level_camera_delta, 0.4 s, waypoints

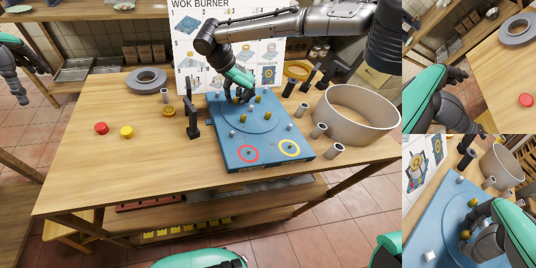R 124 367 444, 0 100 -1, 100 0 5, 24, tips 15 28 124, 24 67 126, 6 66 126, -10 41 60, -21 40 54. L -374 244 337, 0 100 0, 18 0 -98, 96, tips 15 12 123, 21 -106 124, 4 -106 125, -13 -107 122, -28 -104 102. Base. Head -10 42. Camera 422, 2 78 63, 100 -3 0

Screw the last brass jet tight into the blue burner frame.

R500500498500397502501t500500500i500501500m500500500r500500503l500499505 L500499500500502500500 B500499500
